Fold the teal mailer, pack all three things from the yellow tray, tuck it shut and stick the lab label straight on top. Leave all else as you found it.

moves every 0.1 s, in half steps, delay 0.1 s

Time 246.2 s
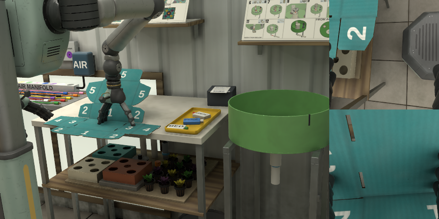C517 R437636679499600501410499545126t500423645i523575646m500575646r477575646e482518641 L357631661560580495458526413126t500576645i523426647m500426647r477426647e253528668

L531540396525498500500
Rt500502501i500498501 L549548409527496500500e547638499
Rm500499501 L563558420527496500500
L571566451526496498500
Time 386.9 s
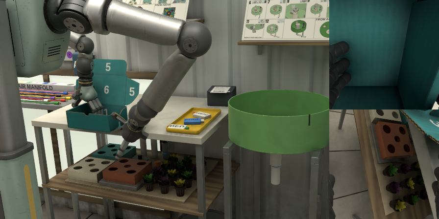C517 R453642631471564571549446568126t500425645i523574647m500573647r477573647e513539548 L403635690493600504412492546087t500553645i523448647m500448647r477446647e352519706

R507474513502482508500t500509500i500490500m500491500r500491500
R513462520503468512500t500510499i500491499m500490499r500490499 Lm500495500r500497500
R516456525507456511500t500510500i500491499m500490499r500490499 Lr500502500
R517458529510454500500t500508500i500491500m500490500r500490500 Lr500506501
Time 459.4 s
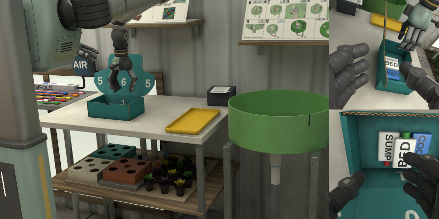C517 R446606710497599511405494530050t500466645i523533647m500533647r477533647e495504653 L404578762580533449456474414039t500529645i523472647m500472647r477472647e314526727

R584468446536440514500 L543504472
R578470455535438519500 L527504482
R572472475534440521500e556518360
R569470498533440525500e532518398 L501500496
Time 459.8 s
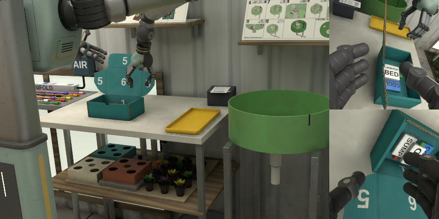C517 R464599699478592531403482483050t500466645i523533647m500533647r477533647e518505618 L414579756580533449456474414039t500529645i523472647m500472647r477472647e315531726

R569474525529438528500
R572480545528440531500
R565482559525446529500
R555486561523450528500
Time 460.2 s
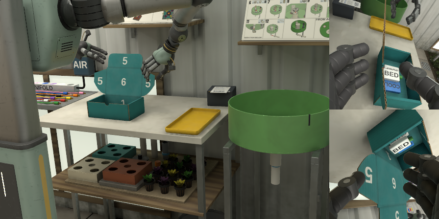C517 R481593705442574533430473434050t500466645i523533647m500533647r477533647e521509610 L415579756580533450456474414039t500529645i523472647m500472647r477472647e316531726

R539488555520458524500
R526488541515470519500
R513492522509484510500
R503494505503494503500
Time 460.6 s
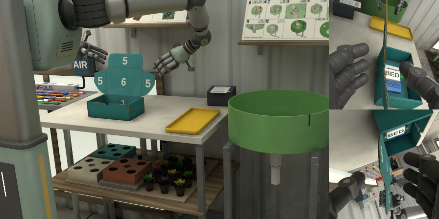C517 R489591715424561522454474415050t500466645i523533647m500533647r477533647e516512625 L415579756580533449456474414039t500529645i523472647m500472647r477472647e315531726

R500496498
hold
hold
hold
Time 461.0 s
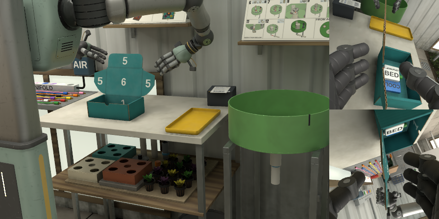C517 R489590715422559521457474414050t500466645i523533647m500533647r477533647e515513628 L415579756580533449456475414039t500529645i523472647m500472647r477472647e315531726

L500498498
R496498499
R496498499
hold
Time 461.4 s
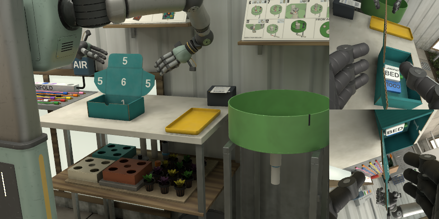C517 R489591716422559521457474414050t500466645i523533647m500533647r477533647e515513628 L415579756580533449456474414039t500529645i523472647m500472647r477472647e315531726

hold
Rt500502500i500498500m500498500r500497500 L512500491497500503500t500498500i500502500m500502500r500502500
Rt500505500i500495500m500495500r500494500 L529500485495500503500t500494500i500506500m500506500r500506500
Rt500505500i500495500m500495500 L549500474t500491500i500509500m500509500r500509500
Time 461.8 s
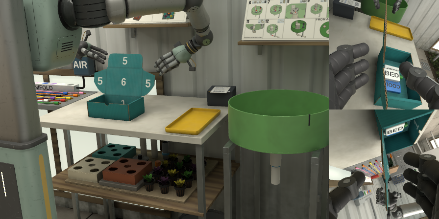C517 R489591716422559521457474414049t500466645i523533647m500533647r477533647e515513628 L415579756580533449456473414039t500529645i523472647m500473647r477473647e316531726

Rt500505500i500495500m500495500r500495500 L562500465504500499500t500489500i500511500m500511500r500511500
Rt500504499i500498499m500498499r500498499 L552498459519500492500t500497499i500502499m500502499r500502499e488526493
Rt500510498i500495499m500495499r500494499 L532496460535500484500t500488496i500506498m500507498r500507498e458526487
Rt500502500i500499500m500499500r500499500 L508496465544498477500t500498500i500502500m500503500r500503500e440524481
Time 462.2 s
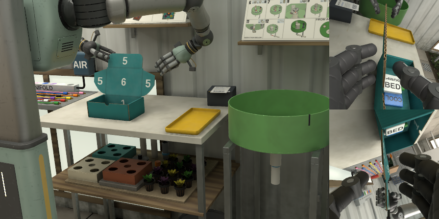C517 R489591716422559521457474414039t500471645i523527647m500527647r477527647e515513628 L427580749580534450455478413020t500520645i523482646m500482647r477482647e317536725

Rt500506499i500497500m500497500r500497500 L493498469550500476500t500497501i500503501m500503501r500503501
Rt500498500i500500501m500500501r500501500 L485500473552500476500t500502501i500499501m500499501r500499501
Rr500501500 L488502474551500474500t500490496i500505498m500504498r500504498
Rt500497501 L488506474551500474500t500482492i500509496m500509496r500509496
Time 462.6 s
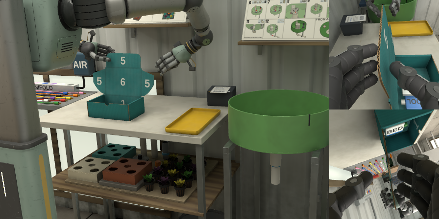C517 R489591716422559521457474414032t500475644i523525647m500525647r477524646e515513628 L427579742587534465456523413014t500516644i523483647m500485647r477485647e300541719

L488510474552502476500t500485493m500508497r500508497
L486514475552502476500t500494498i500507498m500503500r500503500
L486518476552500476500t500497500
L487524478552500476500t500499500i500508498r500498501
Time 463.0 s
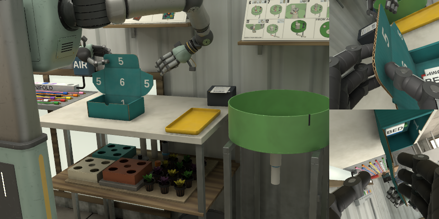C517 R489591716422559521457474414035t500473645i523526647m500526647r477525646e515513628 L425580738593528475463557427001t500509641i523482646m500490644r477492644e292543715

L490526482552500476500t500500501i500509498m500501500e479516480
L492528483551500474500t500501501m500499501r500498501e488518484
L492532483551500474500t500502501i500510498m500498501r500497501
L494532485552502476500t500502501i500510497m500498500
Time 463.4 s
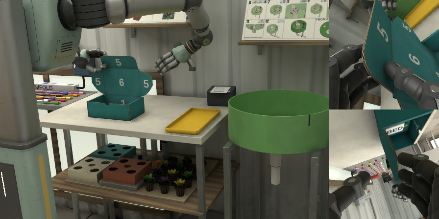C517 R489591716422559521457474414035t500473645i523526647m500526647r477525646e515513629 L423583734597516484478586454004t500511643i523477648m500489646r477490645e286546710

L495530487554502477500t500502501i500510497m500498500r500497501
L496530491555502479500t500502501
L497532497555500479500t500500499i500511497
L500534500553500480500t500499499i500512497
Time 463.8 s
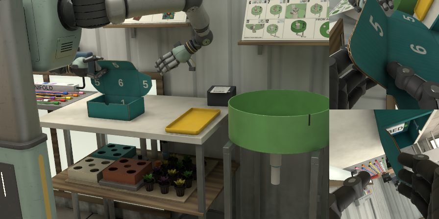C517 R489590716422559521457474414035t500473645i523526647m500526647r477525646e515513629 L422588732599503488496600491008t500513644i523474649m500487646r477487646e286551707

L500538502552500478500i500513497m500502500r500501500
L500536502552502476500t500498500i500514497m500505499
L502534501548502477500t500498500m500508498r500503499
L500528502537500483500i500511497r500502499
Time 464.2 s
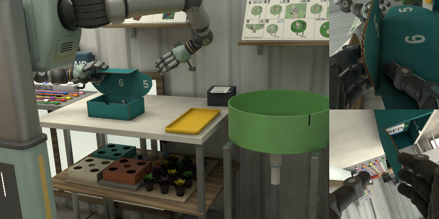C517 R489591716422559521457474414035t500473645i523526647m500526647r477525646e515513629 L422592732598489487515594530010t500509642i523478648m500481648r477487646e291558706

L500524500522500491500t500503501i500508497m500508497r500502499
L500514498504502499500t500505502i500506498m500507498r500501499
L497506497488502509500t500506502i500505498m500506498
L495494495471500517500i500504499r500501500e481476506
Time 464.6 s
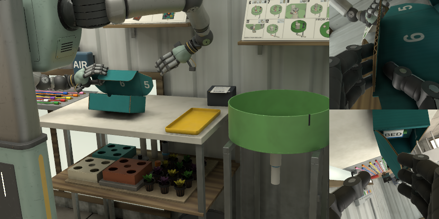C517 R489591716422559521457474414035t500473645i523526647m500526647r477525646e515513629 L422595732597482484523586545009t500508642i523482647m500482648r477486646e295562706

L495488495458498524500m500505499r500501500
L493484496451500526500t500502501
L491482498448500524500t500499500i500505498m500506498r500502499
L490480500448500524500t500503502i500505499m500505499r500501500
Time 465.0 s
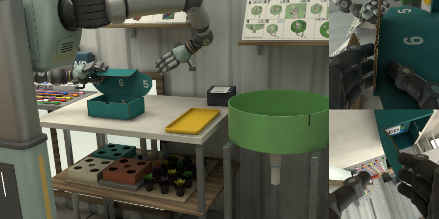C517 R489591716422559521457474414035t500473645i523526647m500526647r477525646e515513628 L422592731599493488510598520013t500513643i523481648m500482648r477486647e289556706

L486478501448500524500i500506499m500504499
L479474505448500524500t500503501i500506499m500503499r500499501
L470474511454500523500m500501500
L451482520473500515500i500502499m500499500
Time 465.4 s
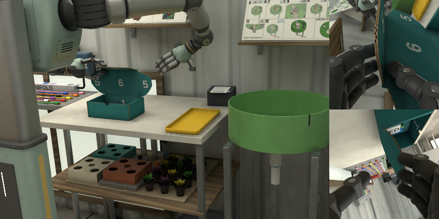C517 R489591716422559521457474414035t500473645i523526647m500526647r477525646e515513628 L419588732599507488491598481010t500515645i523486647m500487647r477486647e283550706

L437490529i500499500m500499500e476470493
L446498523
L465498516
L485500506
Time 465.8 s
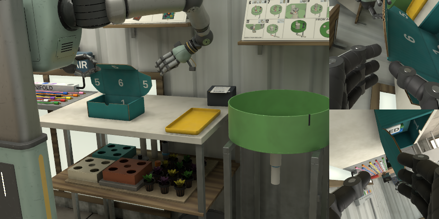C517 R489590716422559521457474414035t500473645i523526647m500526647r477525646e515513628 L408586738598512487484594470012t500516645i523487646m500486646r477486647e277543704

hold
L500498498i500499500
hold
hold
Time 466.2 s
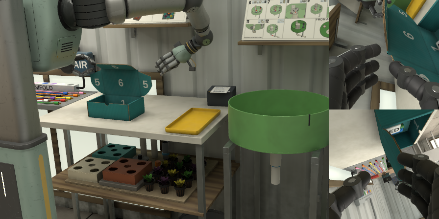C517 R489591716422559521457474414035t500473645i523526647m500526647r477525646e515513628 L406586739598512487485594470012t500516645i523486646m500486646r477486647e276542704

hold
R499498496
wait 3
R496498493504500499500 L494498501508506500500t500504500i500496500m500496500r500497499
R494496485509500496500 L487498505520510499500t500507500i500493500m500493500r500493499
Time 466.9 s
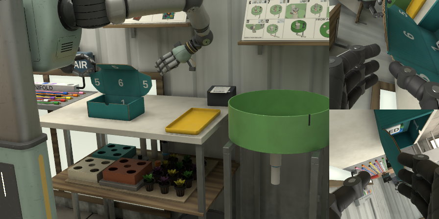C517 R489591716422559521457474414035t500473645i523526647m500526647r477525646e515513628 L406586739598512486484594471012t500516645i523486646m500486646r477486647e276542704

R490496476519500492500 L478496511539518499500t500510500i500490500m500490500r500490500
R486494468524500488500 L470496513556524501500t500509500i500492500m500492500r500491500
R486494464528500487500 L469494517564528500500
R486494466526498488500 L471496517564530502500
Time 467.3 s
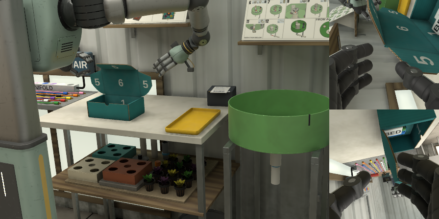C517 R486590711427561530455490411035t500473645i523526647m500526647r477525646e519512618 L401586742596518477483598505031t500525645i523476646m500476646r477476646e277539706

R488496476520498489500e513490458 L477496516564530502500
R491498486513500493500 L480496513564530500500m500499500
R494498491 L486498509566530499500
R497498495502500500500 L491498506566530499500
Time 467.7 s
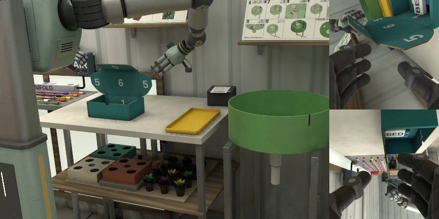C517 R484589707431562538456505411035t500473645i523526647m500526647r477525646e522510607 L396586745590530468490584554035t500527645i523475646m500475647r477474646e280533710

L495498503566532501500e519462520
R501498498 L497502503566530501500
L497504503566530501500
L498508500566530501500
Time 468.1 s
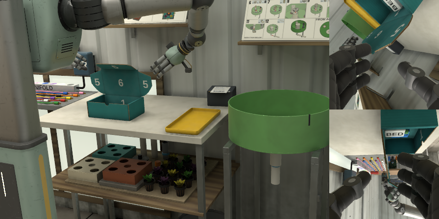C517 R484589707431561538456505411035t500473645i523526647m500526647r477525646e522511606 L395587746583546468507548588035t500527645i523475646m500474647r477474646e282525713

L498508500566528499500
L500508498560526501500
L500506498546520502500
L500504498531514501500
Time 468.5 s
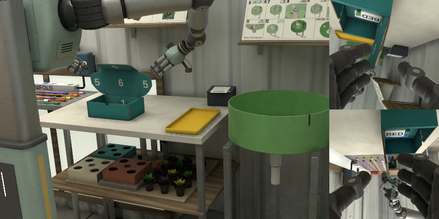C517 R484589707431561538456505411035t500473645i523526647m500526647r477525646e522511606 L394589747577559476526504596035t500527645i523475646m500474647r477474646e282521713

hold
L500498500504502499500
hold
L500498498
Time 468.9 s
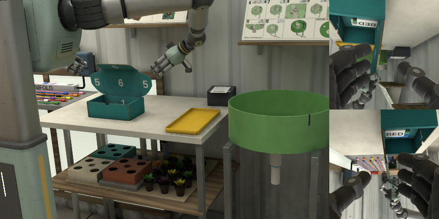C517 R484589707431561538456505411035t500473645i523526647m500526647r477525646e522511606 L394590747576561479531495595035t500527645i523475646m500474647r477474646e282520713

R498500499t500502500i500497500m500497500r500499500 L499500496t500498500i500501500m500502500r500501500
R490504500t500506500i500494500m500494500r500495500 L506504492502500500500t500495500i500505500m500505500r500505500e508496506
R480512503504500499500t500509500i500491499m500491499r500492500 L516512490504500499500t500491500i500508500m500508500r500508500
R467526508505500497500t500511500i500489499m500489499r500489500 L531526485505500497500t500489500i500510500m500510500r500510500
R456538512507504496500t500505500i500494500m500494500r500493500 L543540480505498497500t500494500i500504500m500504500r500504500
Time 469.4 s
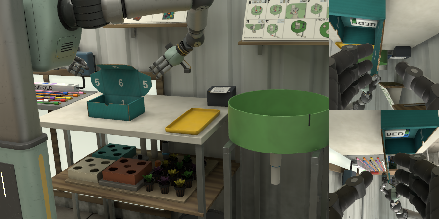C517 R482591707431561539456506411025t500477645i523520647m500520647r477521646e522511606 L396591746577561479531493595027t500523645i523479646m500479647r477478646e283519714

R453540517506512499500t500505500i500495500m500495500r500495500 L545542481503488497500t500492497i500504499m500504499r500503499
R457536518502520501500t500503499i500499500m500499500r500499500 L542538484501480498500t500499500i500501500m500501500r500501500
R470524511500518502500t500510496i500496498m500496498r500496498 L528524487501482498500t500497500i500504500m500505500r500504500
R482514504500514502500t500503500i500498500m500498500r500498500 L515512492500486500500t500498501
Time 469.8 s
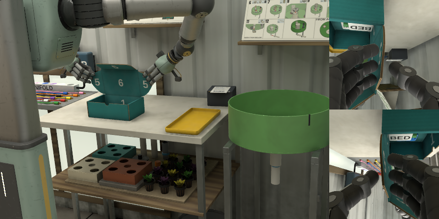C517 R472600712436561547447509416011t500485645i523513647m500513646r477514646e522518608 L406601742580559488522491597013t500515644i523485646m500485646r477484646e287526716

R492504502500514502500t500504499i500498500m500498500r500498500 L505504495498486500500m500503500r500504500
R497500497499518502500t500508497i500495499m500495499r500496499 L501500498498484500500t500493497i500503499m500503499r500503499
R497498495499530502500t500511495i500494498m500494498r500494498 L499500496498476500500t500486493i500506497m500506497r500506497
R494500491497542505500t500497502i500501501m500501501r500500501 L500500492496466499500t500484493i500509497m500509497r500509497
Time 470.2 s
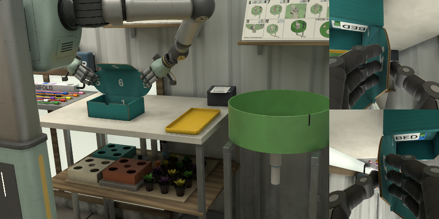C517 R471601713440560553439508421003t500490643i523510646m500510646r477511646e523520606 L408602742580559495512492599006t500513644i523488646m500488646r477487646e286527715

R491498488497552505500t500494503m500503501 L501498487494456499500t500493498i500504499m500504499r500505499
R487498487495556505500t500494503i500504501m500503501e503512470 L501498487494450501500t500499500i500500501m500503499r500504499
R483498488495556505500i500502500m500501500e502508489 L503498485494450501500i500498501m500502499r500503499e502508500
R481500488495558503500t500498501 L504498483494450501500t500499500m500501500r500502500e512506507
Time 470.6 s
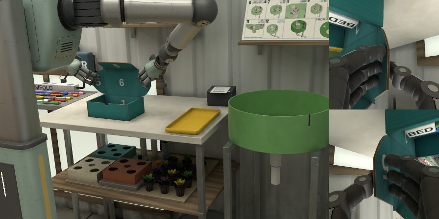C517 R470601711461560570414504448008t500486646i523511647m500511647r477512647e524523598 L408602741578560517481496598001t500509643i523493645m500490646r477488646e282529712

R479500488495558503500t500501500 L508498480495448503500t500499500i500498501m500499501r500502500
R475498491495558503500t500502499 L510498479495448503500t500499499
R476498495492558502500 L512498481495448503500t500499499i500498500m500499500r500502499
R477500499492554500500t500504498r500499499 L515498484495450505500t500499499i500498500
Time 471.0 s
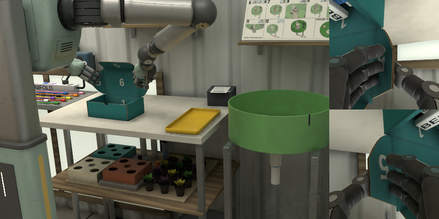C517 R466601709495563578400499495011t500483647i523512646m500511646r477512647e522526605 L409601737564563545442501581005t500513644i523491646m500490646r477487647e289532716

R480498503494546499500t500505498r500498499 L513498487497460505500r500501500
R484498504496536499500e463506599 L510496491497470503500t500495498i500501500r500502500
R486498503496530499500t500505498e458500602 L508498490497474503500t500492497i500502499m500502499r500503499e585510530
R486496503496528499500t500505498e446500611 L508496490499474504500t500491496i500503499e604508531
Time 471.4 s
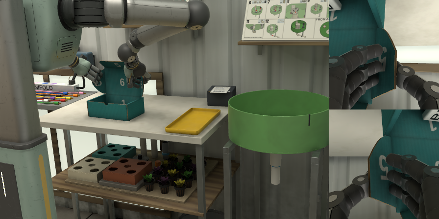C517 R463601709517566574403498523010t500484646i523512646m500511646r477512647e518527620 L411601735549566557423502564006t500514645i523489646m500490646r477487646e301535721

R481496505498522499500t500506498e438510605 L516496488499480504500t500492497e611504526
R471496509497514497500r500497499e438526586 L525496482500486502500t500494498i500501500r500504499e611498519
R470496511498508499500t500506498e449526563 L528496481t500496499e591498510
R472496513500504498500r500499500 L527494485t500498499m500502500
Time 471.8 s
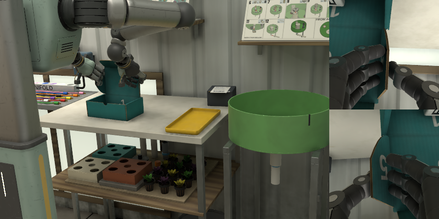C517 R458600711528567569408499538008t500486645i523512646m500511646r477511646e505531642 L414601732540566563415502552001t500510643i523491645m500491645r477490645e326535727

R479498509r500501500 L518498490t500498499m500500501
R487498507 L511498495t500499500r500499501
R496500501498496500500 L503502497499504502500m500499501
R503500495498490500500 L496500499499510502500t500499500i500501500
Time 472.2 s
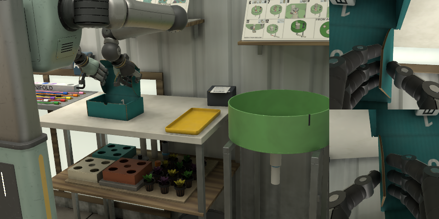C517 R455600713528567569408499539006t500488644i523512646m500511646r477511646e502531645 L418601731540567563415501552003t500512644i523489646m500491646r477490646e330536727

R510500489500482502500 L486500501498518500500m500499500r500499500
R513500487500474502500 L480500503500526498500t500499500m500499500r500499500
R515496486500470502500t500501500 L479498505500530498500t500501500
R518494488503466503500e555468393 L479496509500534498500t500500499i500499500m500499500r500499500
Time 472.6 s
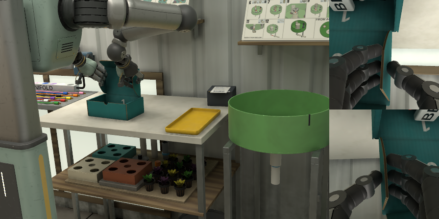C517 R457601711520567571404499528004t500489644i523512646m500511646r477511646e512530632 L416601731546567558421501561004t500512645i523489646m500491646r477489646e315533725

R518496490503464503500t500500501 L482496510499536496500t500499500i500499500r500499500e409476470
R517496494503464503500 L484496512499536496500t500500501m500498500r500500501
R518496496503464503500t500499500 L487496513499536496500
R518498498503466503500 L487500513497534497500t500501500
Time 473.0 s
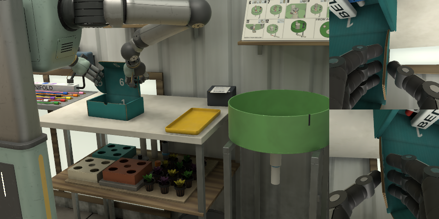C517 R461601709501567575400497504005t500489645i523512646m500511646r477511646e521525612 L412601734560567544439502579006t500513645i523489646m500489646r477488646e295528720

R516500500500472502500t500499500 L490500511498528499500
R510500500500480502500t500499500 L494498508500520498500r500500499
R504498499 L497498503500510498500
R501498498500496500500
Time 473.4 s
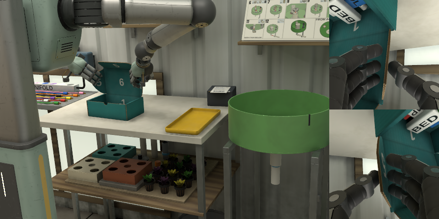C517 R464600710484566574402496483006t500488645i523512646m500511646r477511646e523524603 L410601736569566530456504590008t500514645i523489646m500488646r477488647e287527716

Rt500499500 Lt500499500
hold
Rt500499500m500501500r500501500 Lt500501500i500499500m500499500r500499500
R499496494t500496500i500504500m500504500r500504500 L495494497t500505500i500495500m500496500r500496500
R501490487t500492500i500508500m500508500r500508500 L490490494t500509499i500492500m500492500r500492500
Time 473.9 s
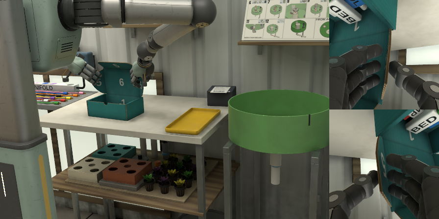C517 R464600710483566573402496481007t500487645i523512646m500512646r477512646e523524602 L410601736569566529458504590008t500514645i523488646m500488646r477488646e287527716

R504478474t500490500i500510500m500510500r500510500 L479478488t500510500i500490500m500490500r500490500
R507464461499502502500t500488500i500511500m500511500r500511500 L465466481498500500500t500511500i500489500m500489500r500489500
R508456457487510513500t500488500i500512500m500512500r500512500 L458456479481492505500t500511500i500488500m500488500r500488500
R510456457468520528500t500488500i500512500m500512500r500512500 L459454483457480508500t500512500i500488500m500488500r500488500
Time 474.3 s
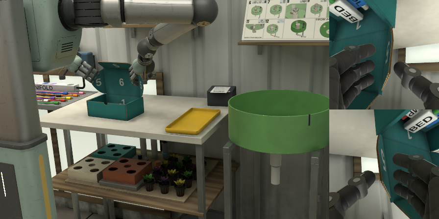C517 R465596705483566573402495482026t500478645i523521646m500521646r477521646e524522596 L406596734569566529457505590027t500523645i523478646m500478646r477478646e282525713

R519460475455526537500t500488500i500512500m500512500r500512500e499452513 L471458500443472511500t500512500i500488500m500488500r500488500e511456514
R529470501452530540500t500487500i500512500m500512500r500511500e496454534 L485468522437468513500t500512500i500488500m500489500r500488500e533458525
R535476527452530542500t500489500i500509500m500509500r500509500 L499474541437468513500t500510500i500491500m500491500r500491500
R538478538450530542500t500493500i500506500 L508476552437470511500
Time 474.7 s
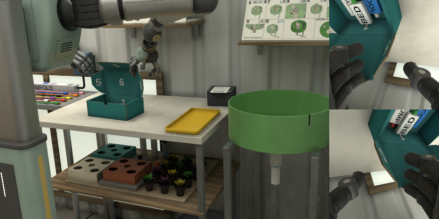C517 R468588699476579557405468504054t500464645i523536646m500536647r477536646e524513596 L399589734560579513442532575055t500537645i523464646m500464646r477464646e283516714

R537480543452528542500 L512478553437472511500
R532484542454528539500 L514482550439472512500
R527486535452530540500m500501500 L514484542440470514500
R519490528452530540500 L513490530440470514500
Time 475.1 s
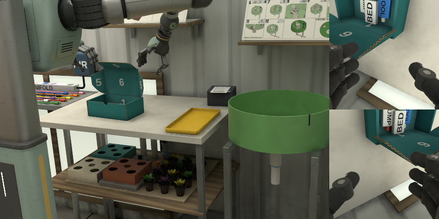C517 R477584709457584531427447543065t500458645i523541646m500541646r477541646e520509614 L402585747551584483423554534066t500543645i523459646m500459646r477459646e301513723

R499502523454528539500e471506579 L519502512442472514500
R476514522456528539500 L531514493441474512500
R465518518464522531500 L535520484453478509500
R466516514474516522500 L533518482467484508500
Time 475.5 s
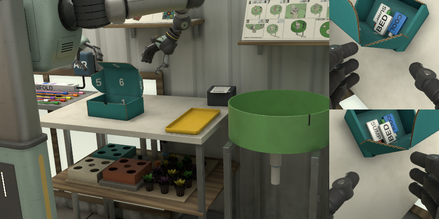C517 R476585714439578516452448571066t500457645i523541646m500541646r477541646e516511626 L406585748548578460415552498066t500543645i523459646m500459646r477459646e314515727

R477510507486508511500 L519508485482490504500
R489504498 L506502490
hold
hold
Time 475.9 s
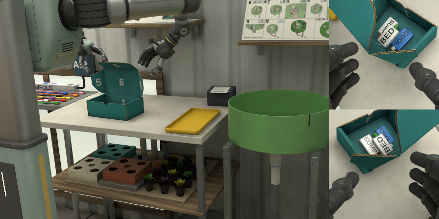C517 R471588716432572511463453580066t500457645i523541646m500541646r477541646e513515632 L411588746549572451414547482066t500543645i523459646m500459646r477459646e321518728

hold
hold
hold
R500500498 L499498496
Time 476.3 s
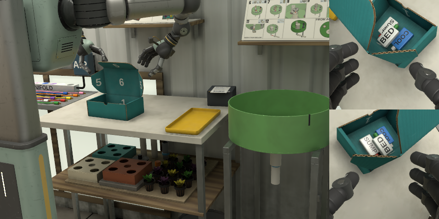C517 R471588716432572511463453580066t500457645i523541646m500541646r477541646e513515632 L411588746549572452414547482066t500543645i523459646m500459646r477459646e321518728

hold
R498498499
hold
hold
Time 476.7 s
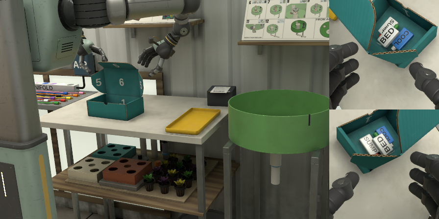C517 R471588716432572511463453580066t500457645i523541646m500541646r477541646e513515632 L411588746549572452414547482066t500543645i523459646m500459646r477459646e321518728

R492500494503504497500 L501500496503504497500
R483502490509506496500 L506500492509506496500
R470508486515508492500 L511506485515508492500e491500498
R460514487517508492500 L516516480517508492500
